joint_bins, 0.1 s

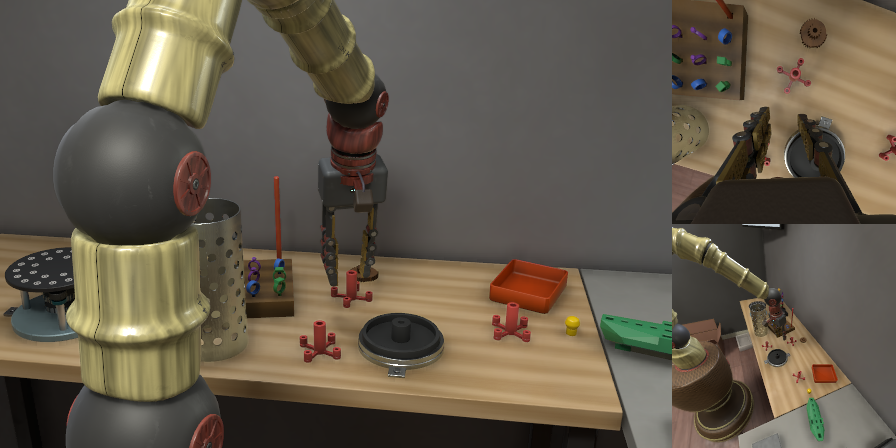R joints 30 5 22 101 9 42 -40, 527 -259 99, 19 0 -98, 6 -100 1, 40. Torso joints 124. Base. Camera -527 -82 606, 91 -14 -38, -15 -99 0

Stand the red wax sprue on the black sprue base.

123 126 129 128 140 120 120 69 128 128 128 128
